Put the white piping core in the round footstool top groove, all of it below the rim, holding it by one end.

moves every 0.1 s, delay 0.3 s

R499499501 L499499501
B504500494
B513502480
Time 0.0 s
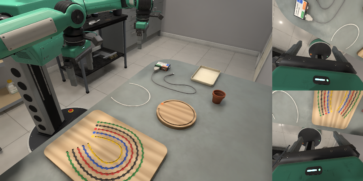C536 R449585389500600500475500403110e384542323 L508590483501600500474500403110e483547573

B526503462
B536503447
B542503439
B541503440
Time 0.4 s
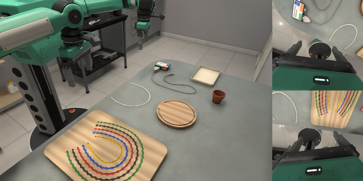C536 R448585385500600500471500404110e383542322 L510590478501600500471500404110e487547570

B537503446
B525502461
B513501480
hold
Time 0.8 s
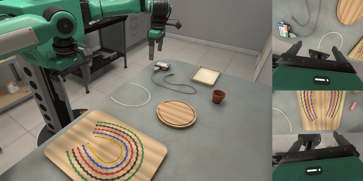C536 R448585367500600500455500411110e372543316 L525591447500600500455500411110e515547543

hold
hold
hold
hold
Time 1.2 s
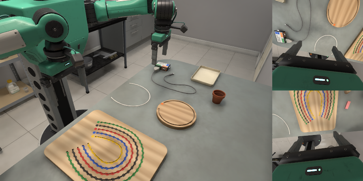C536 R446585362500600500450500413110e366542314 L527590438501600500450500413110e526547531

hold
hold
L492501500500501500460
L483504498500503500460
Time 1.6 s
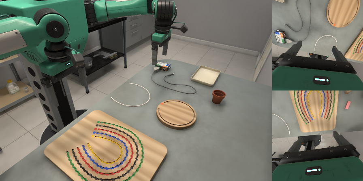C536 R446585361500600500450500413110e366542314 L527591437501600500450500413110e526547531

L467510495500506500460
L453516493500509500460
L442526491500511500461
L436534489500512500500e502514475
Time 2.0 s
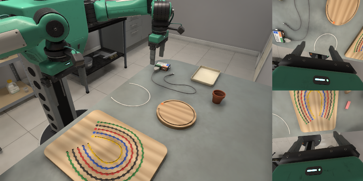C536 R446585362500600500450500413110e366542314 L523592437501600500448500415076e526548530

L434540489500512501500
L433544489500512501500
L436547490500512501500
L441546490500511501500
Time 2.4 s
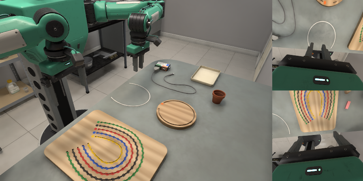C536 R446585362500600500451500413110e366542314 L498604432501600500435501424030e527552523

L452541493500509501500e493524465
L466534496499506500500
L482523498499504500500
L492514500
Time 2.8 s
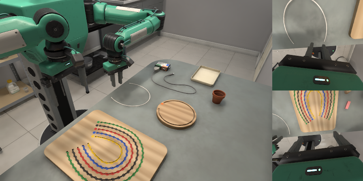C536 R446585361500600500451500413110e366542314 L473624427500600501423500436030e525563506

L498506501
hold
hold
hold
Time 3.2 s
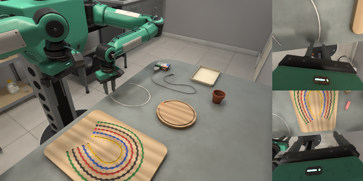C536 R446585362500600500451500413110e366542314 L466633426500600500420500440030e523569499

hold
L500499502
L500498502
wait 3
L503505496500499500500
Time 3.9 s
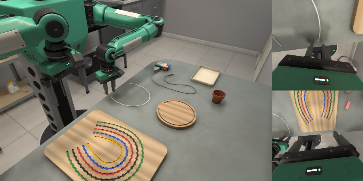C536 R446585361500600500450500413110e366543314 L466633426500600500420500440030e523570499

L505510492
L504509494500499500500
hold
hold
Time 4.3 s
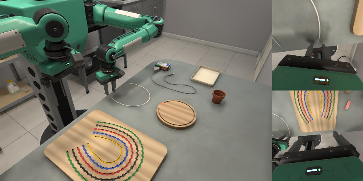C536 R446585362500600500451500413110e366542314 L467634425500600500421500439030e523570499

hold
hold
hold
L500500501
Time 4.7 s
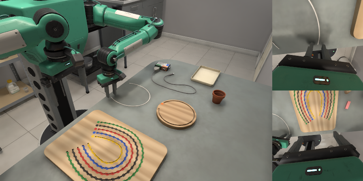C536 R446585362500600500451500413110e366542314 L467636424500600500421500439030e523571498

L499503501
L499505501
L499505501
L499505501
L499505501
L500505501
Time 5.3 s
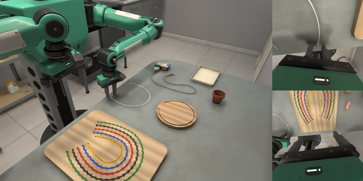C536 R446585361500600500451500413110e366543314 L467637424500600500421500439030e523572498

L500505501
L500505501
L500499501
hold
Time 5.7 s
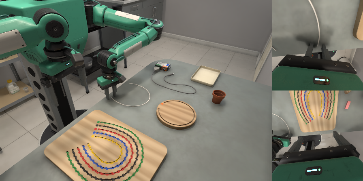C536 R446585361500600500451500413110e366542314 L467639424500600500421500439030e523574498

hold
hold
hold
hold
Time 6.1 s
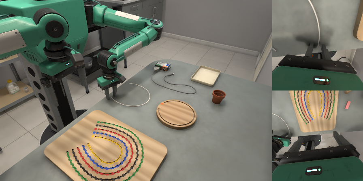C536 R446585361500600500450500413110e366543314 L467639424500600500421500439030e523574498

L499499501500500500470
hold
hold
L500499501
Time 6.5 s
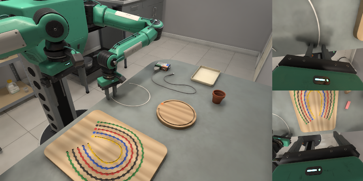C536 R446585361500600500451500413110e366543314 L467639424500600500421500439030e523574498

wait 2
L500498501
L500495501500498500500
L500490502500497500500
L502482504500494500500
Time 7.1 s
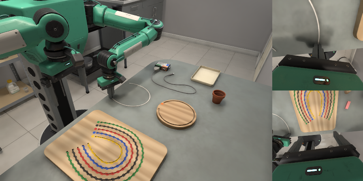C536 R446585361500600500451500413110e366542314 L467639424500600500421500439002e523574498

L504473507500491500500
L507462511500487500500
L508454514500484500500
L512446518500481500500e506469521
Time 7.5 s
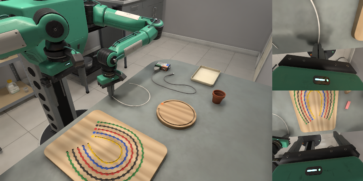C536 R446585361500600500451500413110e366543314 L468635424500600500424500435002e523572499

L515443522500480500500
L517440525500480500500
L518441527500480500500
L519440529501479500500
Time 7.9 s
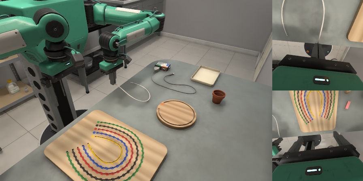C536 R446585361500600500451500413110e366543314 L471617429500600500440500420002e525562505

L520440530501479500500
L521441531501480500500
L522442532500480500500e492469540
L522445532500481500500e487462542
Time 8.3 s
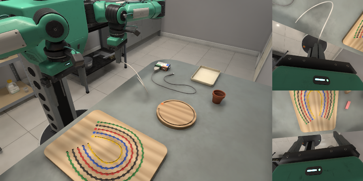C536 R446585362500600500451500413110e366543314 L479592440500600499467499406002e527549520

L520449530501483500500e486465538
L517457525501485500500e486471531
L513468519500489500500e487477525
L510478514500492499500e490484517
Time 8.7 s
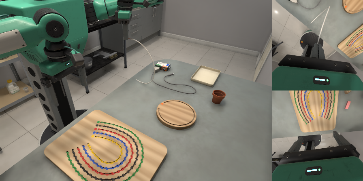C536 R446585362500600500451500413110e366543314 L488568453500600499495499400002e523535537

L506486509501495500500e494490509
L502494505501498500500e498497502
L500498502
hold
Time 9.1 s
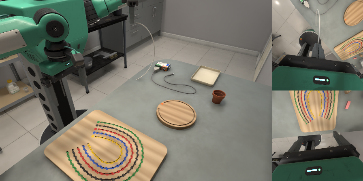C536 R446585362500600500450500413110e366543314 L494554462500600499512499401002e518524549

hold
hold
hold
hold
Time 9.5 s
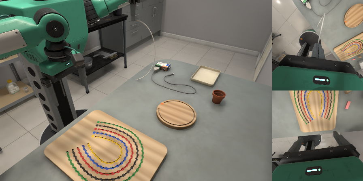C536 R446585362500600500451500413110e366543314 L495553463500600500514500401002e517524550

L498500500
hold
hold
hold
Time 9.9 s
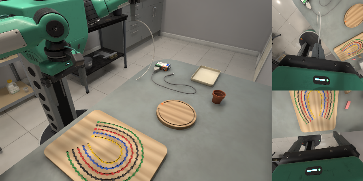C536 R446585362500600500451500413110e366543314 L495553463500600500514500401002e517524550

hold
hold
hold
L499499502
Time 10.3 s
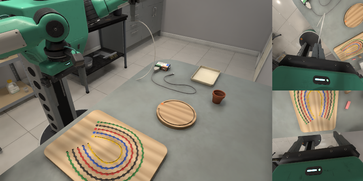C536 R446585362500600500451500413110e366543314 L495553462500600500514500401002e517523549

L499499503
L498499505
L498499507
L497499510
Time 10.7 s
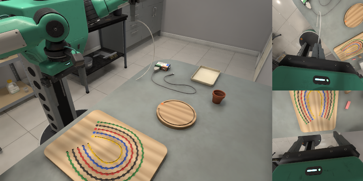C536 R446585362500600500451500413110e366543314 L495553463500600500514500401002e517523549

L497500512
L497500514
L497499515
L496499517
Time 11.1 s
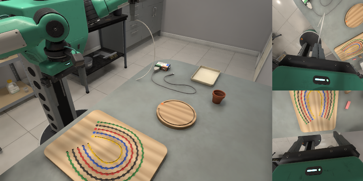C536 R446585362500600500451500413110e366543314 L494553465500600500514500401002e517524552

L496499518
L496499518
L496499517
L496500517
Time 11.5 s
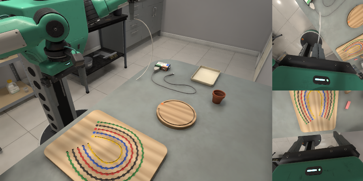C536 R446585362500600500451500413110e366543314 L493553471500600500514500401002e515525557

L495500517
L496499518
L496499518
L496499517
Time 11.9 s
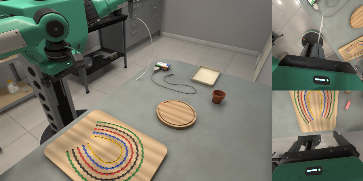C536 R446585362500600500451500413110e366543314 L492553478500600500514500401002e513527564

L496499517
L496499515
L496499514
L497498512
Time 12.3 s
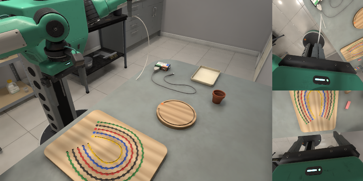C536 R446585362500600500451500413110e366543314 L490553485500600500514500401002e510530571

L497497510
L497494507
L498491505
L499487503
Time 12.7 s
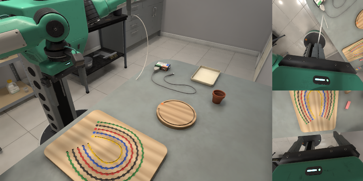C536 R446585362500600500451500413110e366543314 L489552491500600500514500401002e507532576

L500484501
L501483496500499500500
L503483492e502486489
L506484486500498500500e502482487
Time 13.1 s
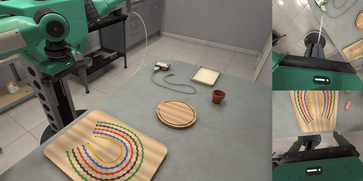C536 R446585362500600500451500413110e366543314 L489549493500600500514500401002e506531577

L510486479500497500500e503480484
L514490472500495499500e505480478
L517493465500494499500e504476474
L521496457500494500500e507478467
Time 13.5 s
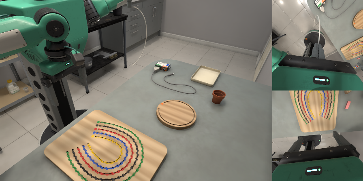C536 R446585362500600500451500413110e367542314 L490542490499600500516500401002e507526573

L525498450499493500500
L529499443499491500500
L532499438500490499500
L534500432500490499500e510487437
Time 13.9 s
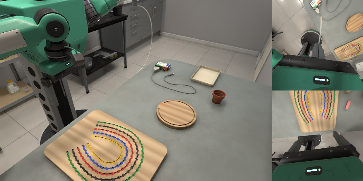C536 R446585362500600500451500413110e367543314 L498539475500600500524500403002e509516562

L535500431499490499500
L534500433499490499500
L532500437499490499500
L529500443499491499500
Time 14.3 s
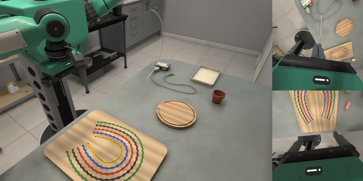C536 R446585362500600500451500413110e367543314 L511539450499600501536501407002e514511539

L525499451499493499500e493499446
L521500459499494499500e492500452
L518500466499494499500e492502459
L514502474499496499500
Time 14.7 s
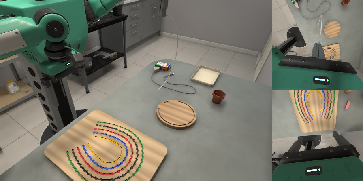C536 R446585361500600500451500413110e366542314 L525539423499600500549501413002e515509513

L511502480499497499500
L507502488
L504501494499499500500
hold
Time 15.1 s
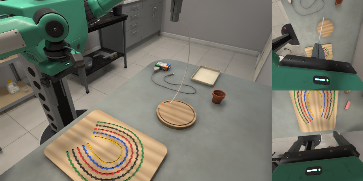C536 R446585361500600500450500413110e366542314 L533539408500600500556500417002e511509495

hold
hold
hold
hold
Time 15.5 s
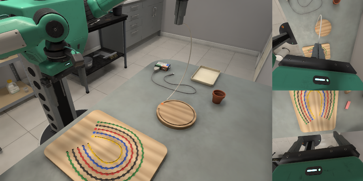C536 R446585361500600500451500413110e366542314 L535540404500600500558500418002e510510491

hold
hold
hold
L499500502
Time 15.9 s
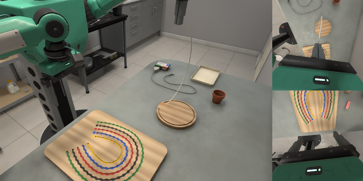C536 R446585361500600500451500413110e366542314 L535540404500600500557500418002e510510491

L499501502
hold
hold
hold
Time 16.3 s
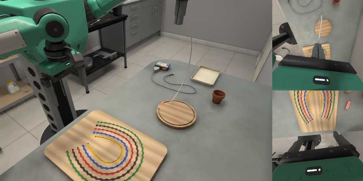C536 R446585361500600500450500413110e366542314 L535540404500600499557500418002e510510491

hold
hold
hold
hold
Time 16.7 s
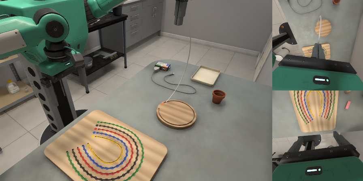C536 R446585361500600500451500413110e366542314 L535541404500600499557500418002e510510491

hold
hold
hold
hold
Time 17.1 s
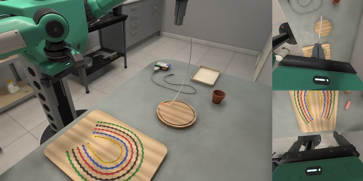C536 R446585361500600500451500413110e366542314 L535541404500600499557500418002e510510491

hold
hold
hold
hold
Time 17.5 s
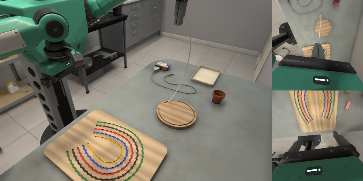C536 R446585361500600500451500413110e366542314 L535541404500600499557500418002e510510491

hold
hold
hold
hold
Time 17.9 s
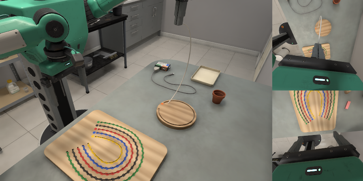C536 R446585361500600500451500413110e366542314 L535541404500600499557500418002e510510491

hold
hold
L499502502
L499505502
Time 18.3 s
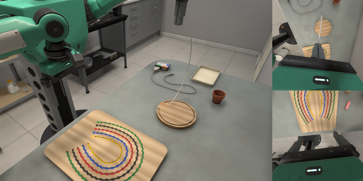C536 R446585361500600500451500413110e366542314 L535541404500600499557500418002e510510491

L499506502
L499505503
L498504503
L498502503
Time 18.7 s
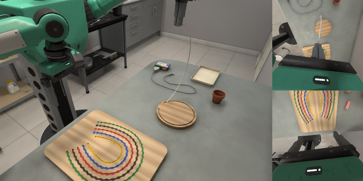C536 R446585361500600500451500413110e366542314 L535542404500600499557500418002e511511491

L497500503
L496499505
L495499507
L494499508
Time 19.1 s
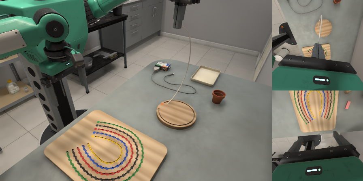C536 R446585361500600500451500413110e366542314 L535544404500600499558500418002e512512493

L493499510
L492499511
L491499512501500500500
L490499513e501498510
